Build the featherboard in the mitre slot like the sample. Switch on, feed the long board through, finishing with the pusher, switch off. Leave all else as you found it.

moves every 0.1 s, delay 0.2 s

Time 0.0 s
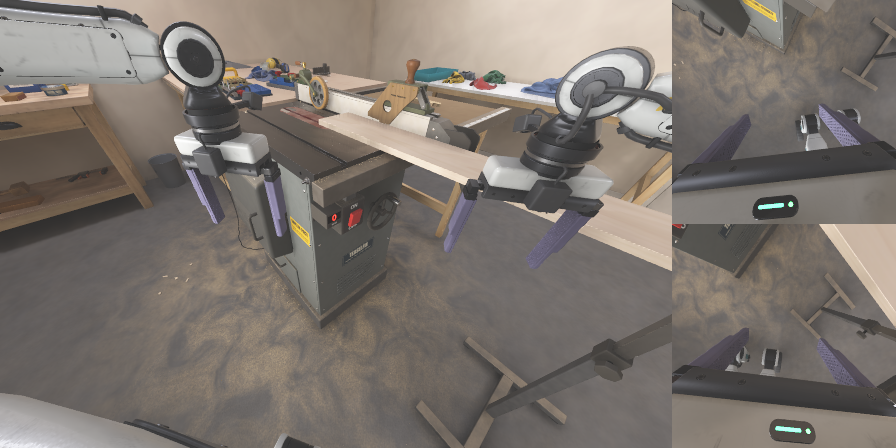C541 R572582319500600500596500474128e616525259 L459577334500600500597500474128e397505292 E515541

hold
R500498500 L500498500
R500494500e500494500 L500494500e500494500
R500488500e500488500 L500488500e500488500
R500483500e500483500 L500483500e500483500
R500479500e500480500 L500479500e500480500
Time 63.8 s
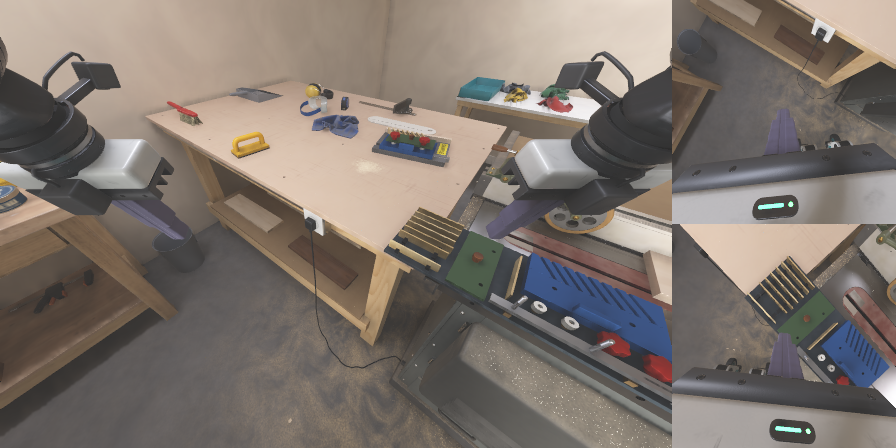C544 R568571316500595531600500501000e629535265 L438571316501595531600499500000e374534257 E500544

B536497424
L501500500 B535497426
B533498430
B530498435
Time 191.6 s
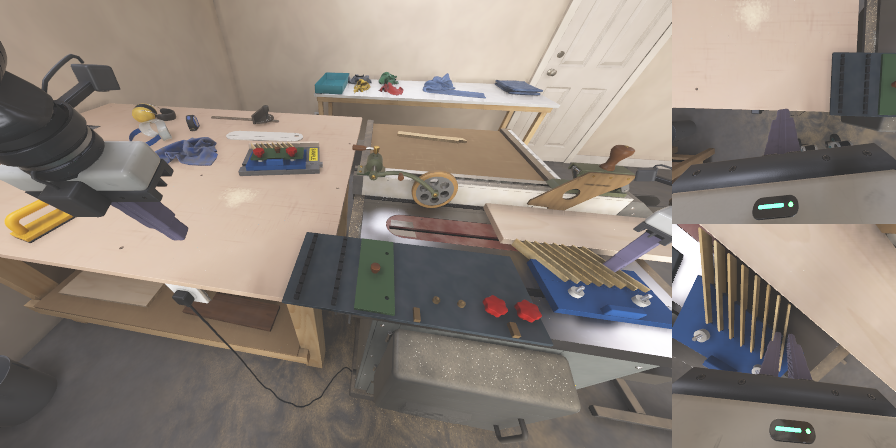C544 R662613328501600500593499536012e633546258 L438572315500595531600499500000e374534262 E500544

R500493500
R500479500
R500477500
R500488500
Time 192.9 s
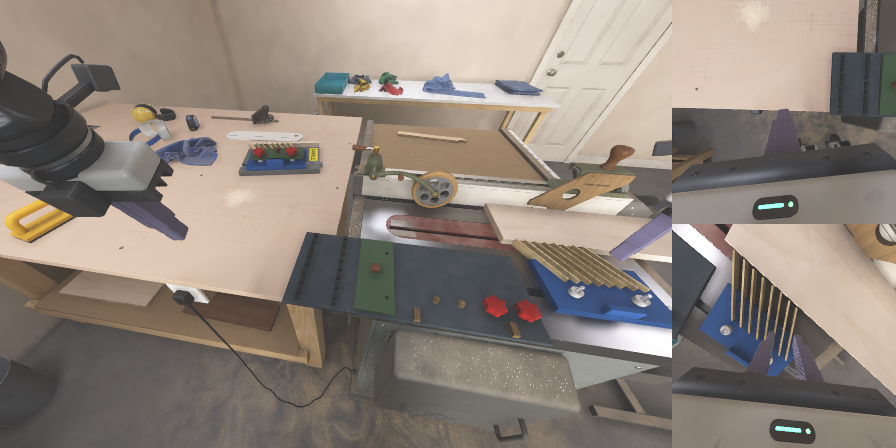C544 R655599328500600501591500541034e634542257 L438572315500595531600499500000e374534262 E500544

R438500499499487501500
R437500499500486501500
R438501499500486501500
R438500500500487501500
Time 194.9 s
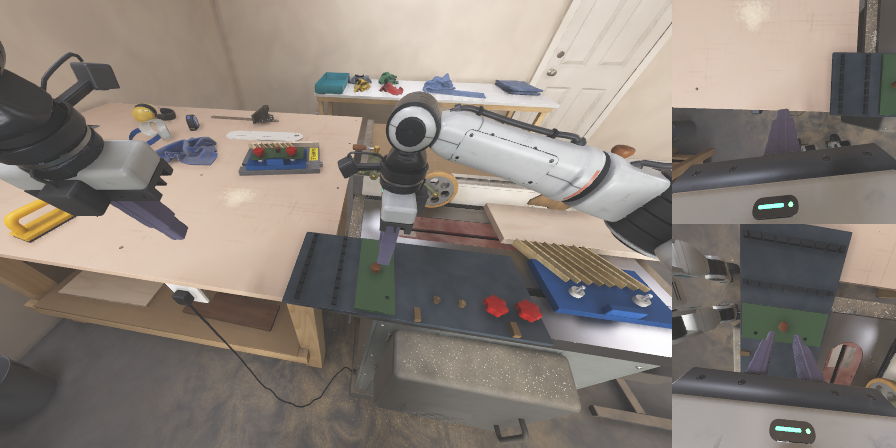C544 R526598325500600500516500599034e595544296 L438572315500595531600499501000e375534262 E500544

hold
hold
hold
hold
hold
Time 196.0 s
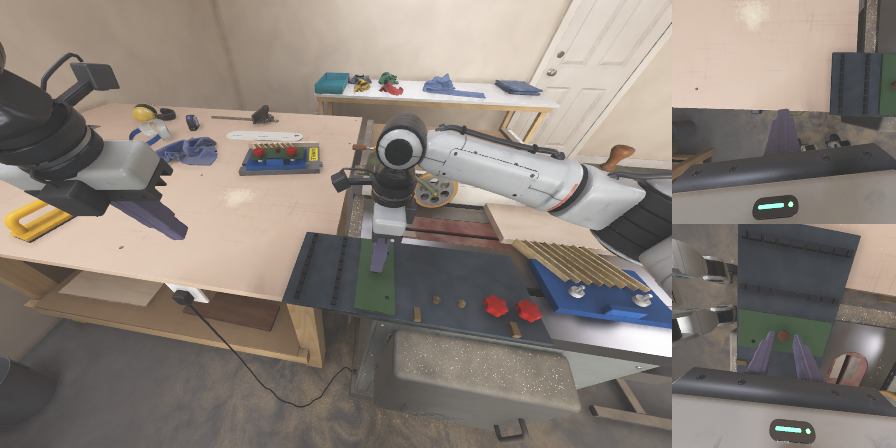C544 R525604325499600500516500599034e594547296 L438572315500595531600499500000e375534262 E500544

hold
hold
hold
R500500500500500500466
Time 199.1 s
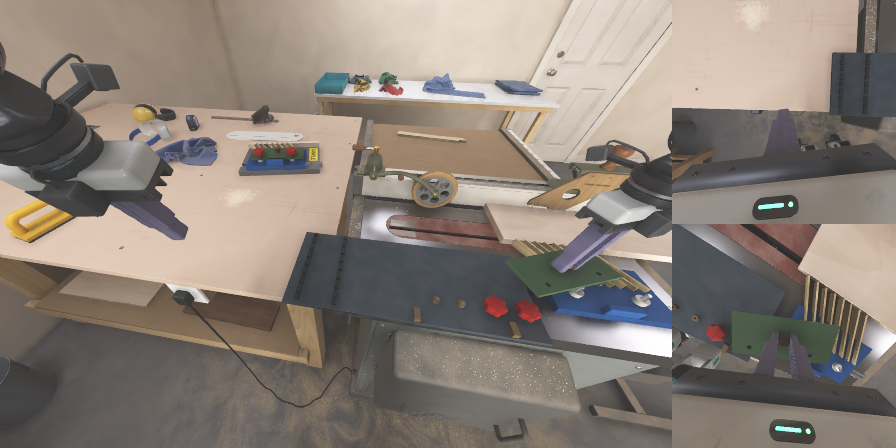C544 R617598318500600500598500522020e638542245 L438572315500595531600499500000e374534262 E500544

R542504496500515499500
R523510498500509499500
R509511500
hold
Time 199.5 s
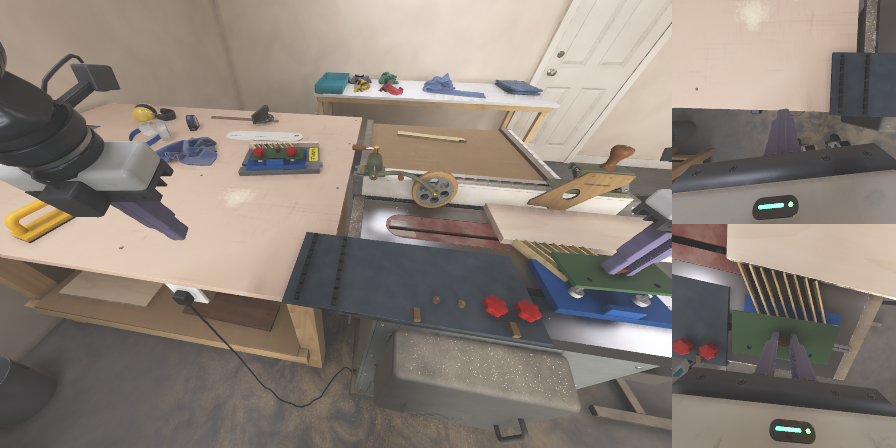C544 R644598316499600500599501488020e639542241 L438572315500595531600499500000e374534262 E500544

R500501500
hold
hold
hold
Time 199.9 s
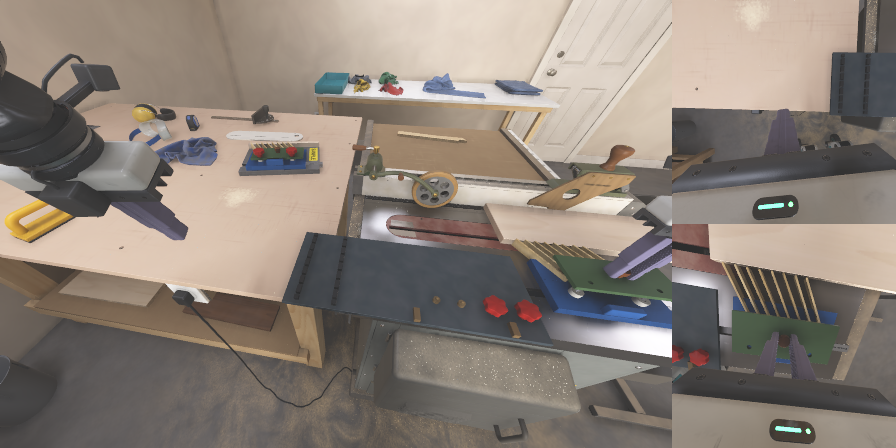C544 R646601316500600500599500485020e639542241 L438572315500595531600499500000e374534262 E500544

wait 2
R500504500
R500508500500501500500
R500508500
R500505500
R500504500
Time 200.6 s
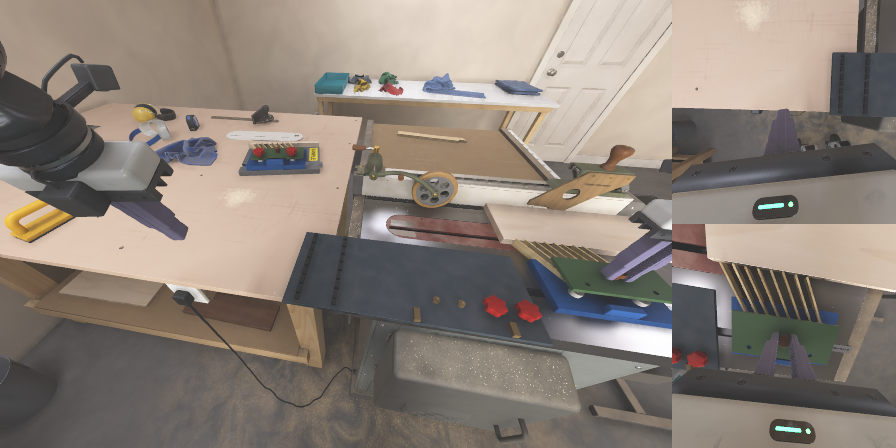C544 R646604316500600500599500484020e639542241 L438572315500595531600499500000e374534262 E500544

R500505500
hold
hold
hold
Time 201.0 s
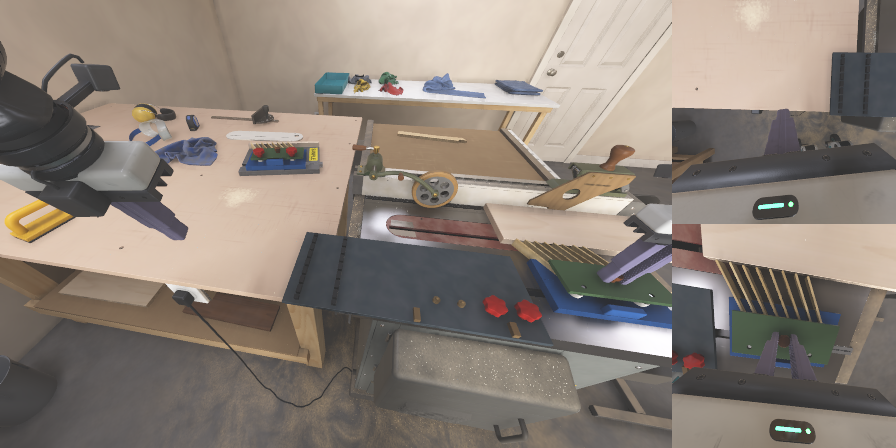C544 R646606316500600500599500485020e639543241 L438572315500595531600499500000e374534262 E500544

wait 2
R500505500
R500509499
R500507499
hold
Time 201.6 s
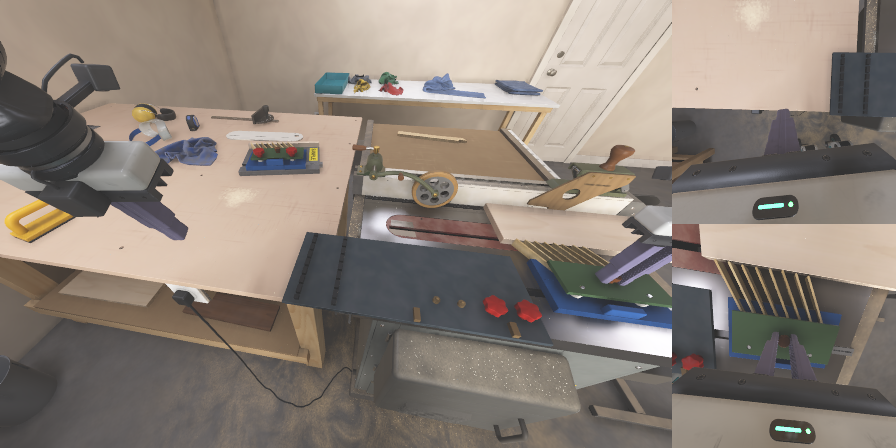C544 R646606316500600500599500484020e639543241 L438572315500595531600499500000e374534262 E500544

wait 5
R500502500500500500514
hold
hold
hold
hold
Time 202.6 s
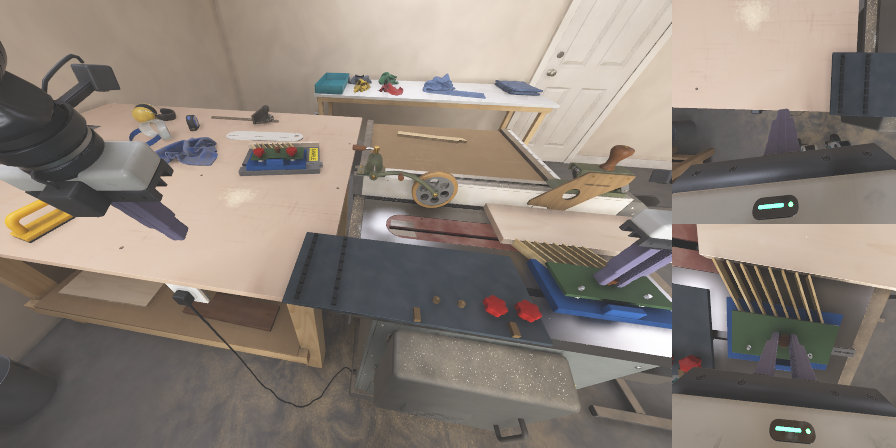C544 R646608316500600500599500485020e639543241 L438572315500595531600499500000e375534262 E500544

hold
R500492500
R500480500
R500479500
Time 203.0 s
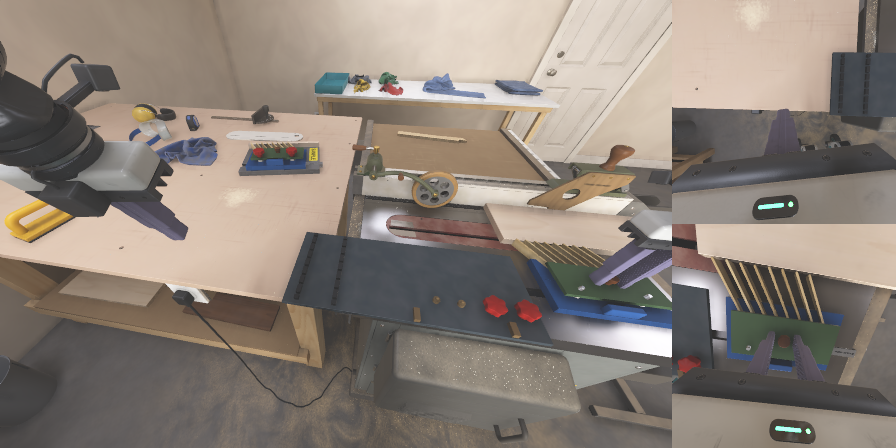C544 R646608315500600500599500485034e639543240 L438572315500595531600499500000e374534262 E500544

R499490500
R500498501
hold
R500500500
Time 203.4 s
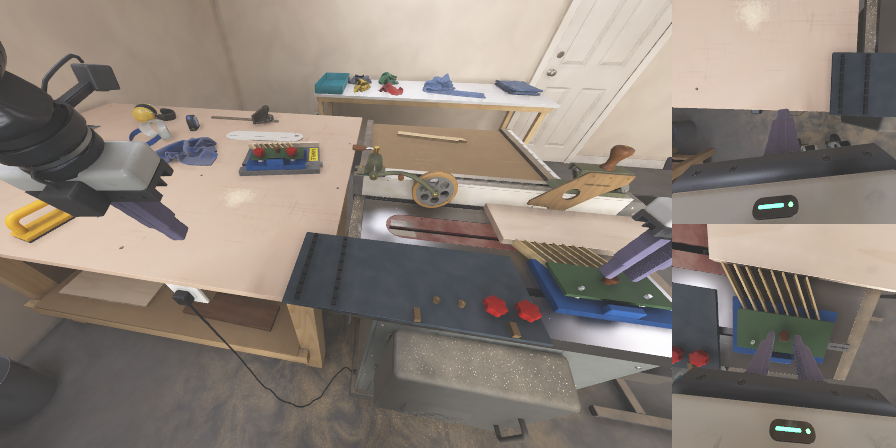C544 R646602315500600500599500485034e639542241 L438572315500595531600499500000e375534262 E500544

R497494499500498500518
R491483497500495500500
R478481493500487500500
R462488489500474500500
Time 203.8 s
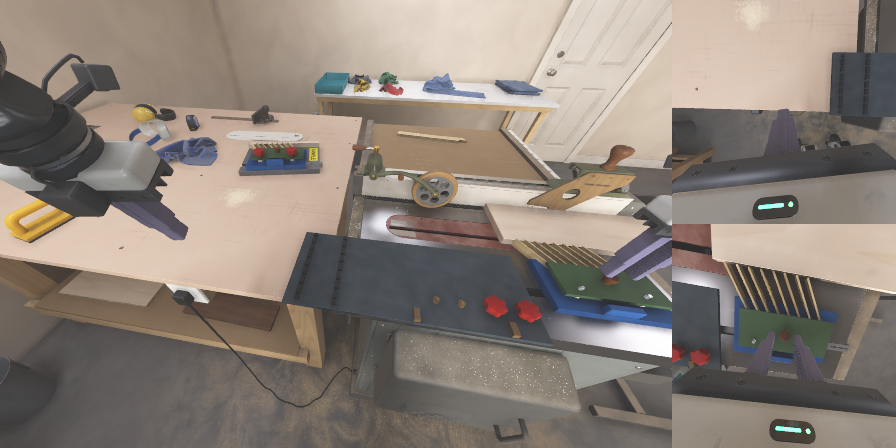C544 R645600315500600500599500487034e639542241 L438572315500595531600499500000e374534262 E500544

R450496486500466500500
R446500483499463500500
R444500483499462500500
R443500483499462501500
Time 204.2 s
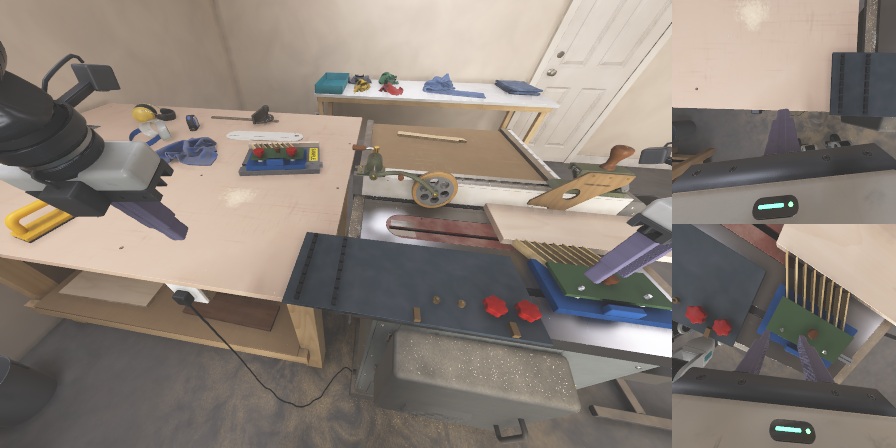C544 R628595310501600501596499527052e640541237 L438572315500595531600499500000e375534262 E500544

R446501484499464501500
R451502485499467501500
R464506489499475501500e499499508
R481512495499488501500
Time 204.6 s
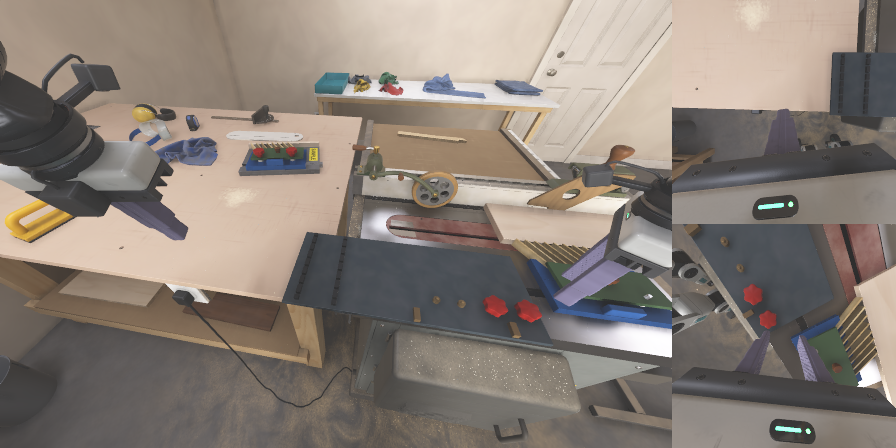C544 R607595304501600501572499569052e640541237 L438572315500595531600499500000e375534262 E500544

R493513499500497501500
hold
R500501500500500501500
hold
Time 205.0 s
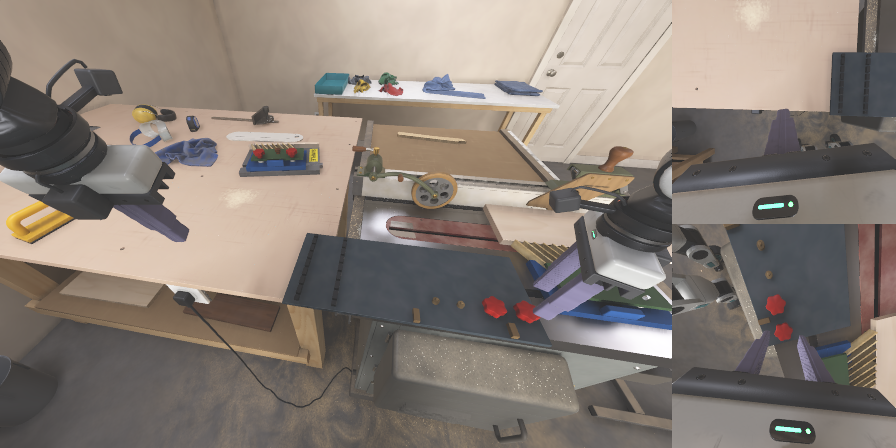C544 R596601301501600500554499584052e639542240 L438573315500595531600499500000e374534262 E500544

hold
hold
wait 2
R501512500
R501524500
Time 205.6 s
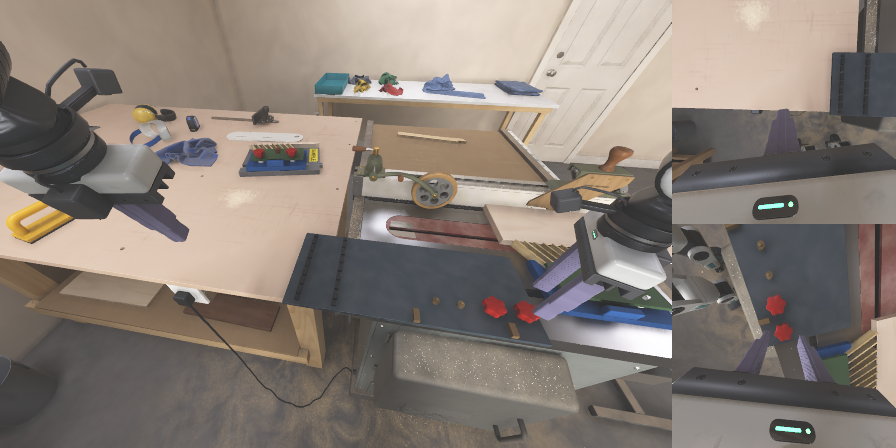C544 R596600301500600500554500584052e639542239 L438573315500595531600499500000e374534262 E500544

R500528499
R500524499
R500514499
hold
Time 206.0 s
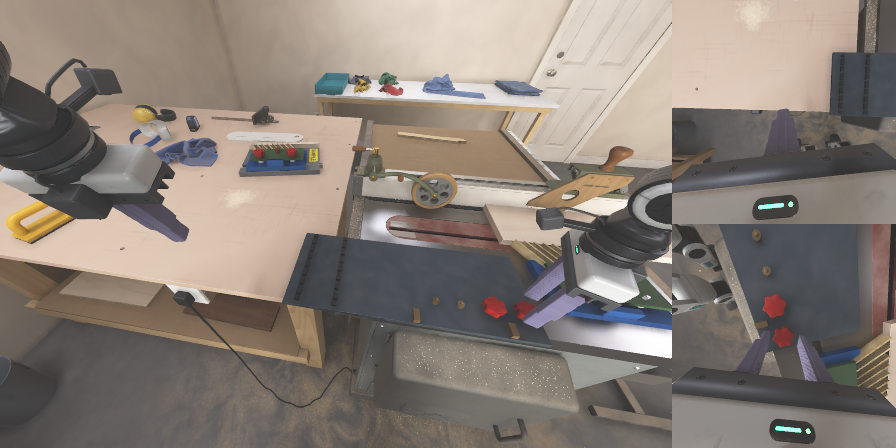C544 R597610301500600500554500584052e639543239 L438573315500595531600499500000e374534262 E500544

hold
hold
R500500501500500499460
R500500500500500499460
R500500500500500500460
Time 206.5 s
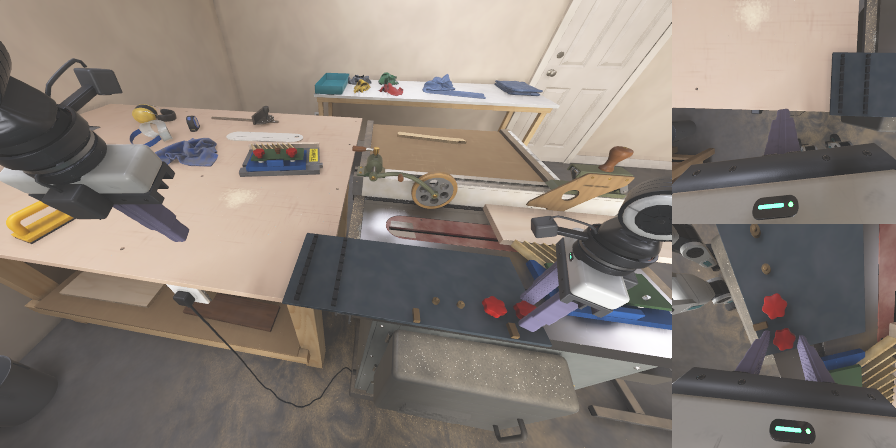C544 R597612300500600500554500584052e639544238 L438573315500595531600499500000e374534262 E500544

hold
hold
R500500500500500500461
hold
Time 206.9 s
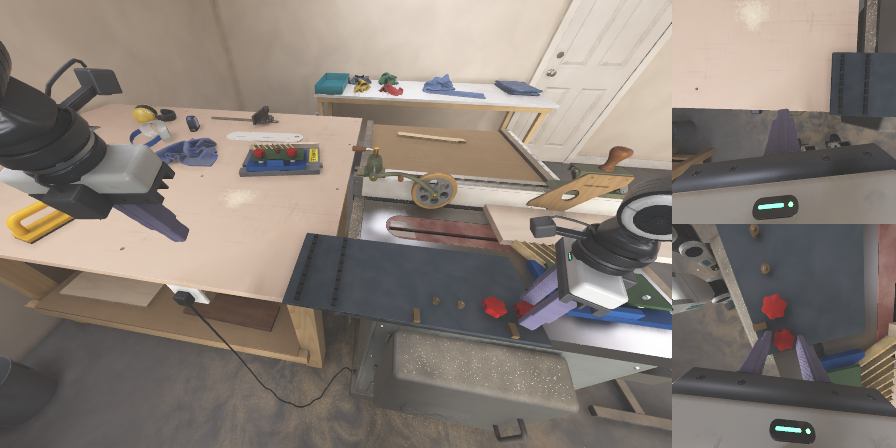C544 R597612300500600500554500584039e639544239 L438573315500595531600499500000e374534262 E500544

hold
R500493500
R500481500
R502471500
R505468500
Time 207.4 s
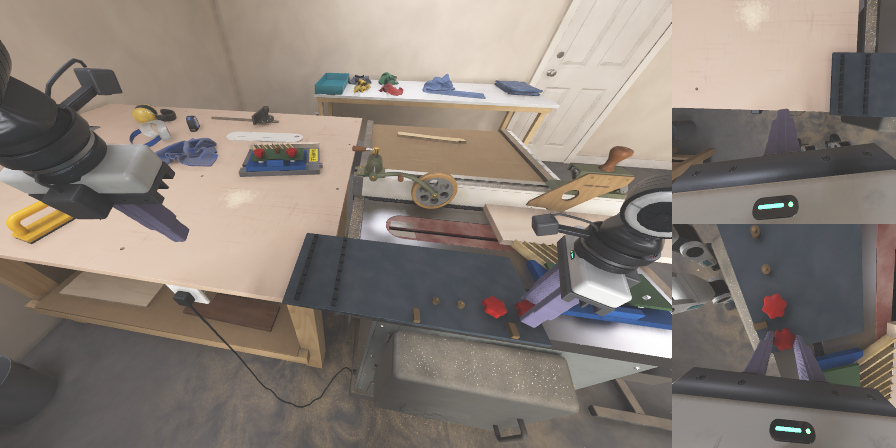C544 R597611300500600500554500584038e639544239 L438573315500595531600499500000e374534262 E500544

R516473502500491500500
R532482504499474500500
R545491504499462500500
R553497504500459500500
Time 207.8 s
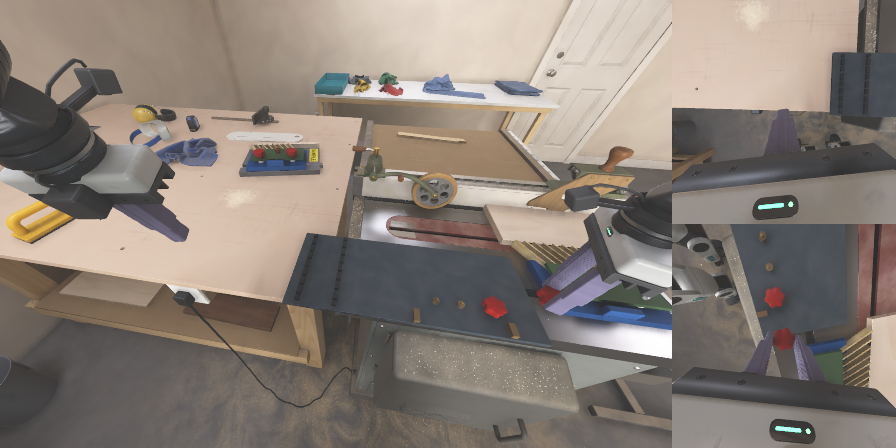C544 R602598301500600500544500590038e640542237 L438573315500595531600499500000e374534262 E500544

R557499505501457499500
R559500506501455499500
R560500506500455499500
R560500506500455499500
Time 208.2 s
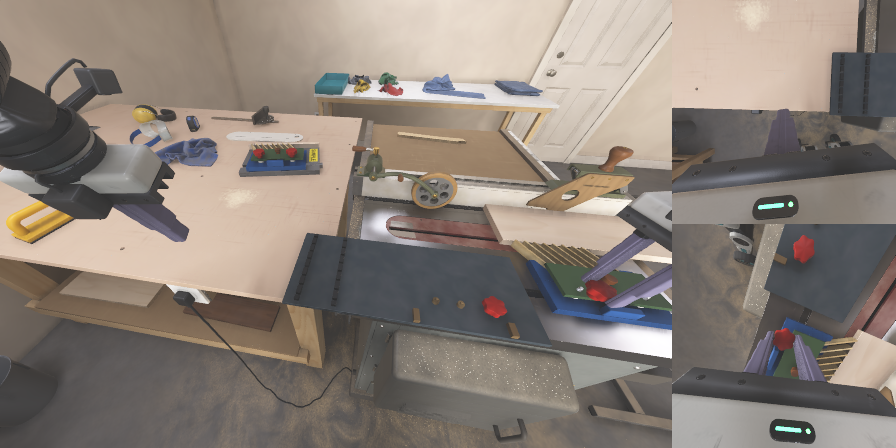C544 R625596303500600500483500599038e640540231 L438573315500595531600499500000e374534262 E500544

R557501506501456499500
R552501506501459499500
R540505505500468499500
R522512503500483498500
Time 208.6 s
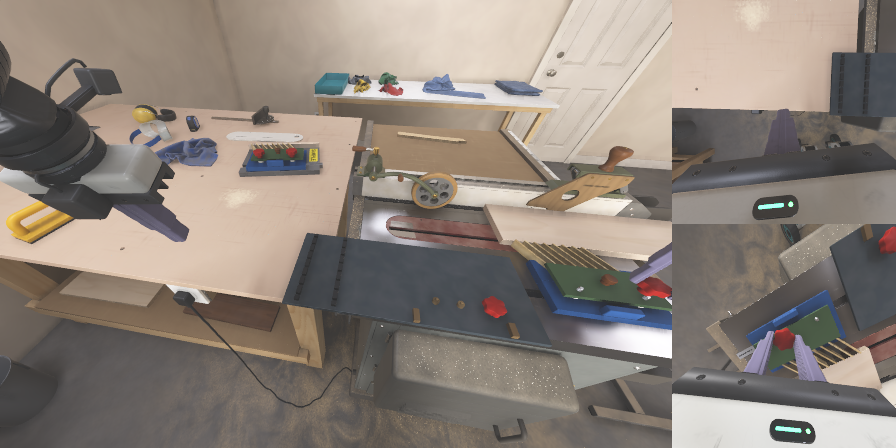C544 R651596305499600500426499568038e640540232 L438573315500595531600499500000e374534262 E500544

R508514501
hold
hold
R499500501
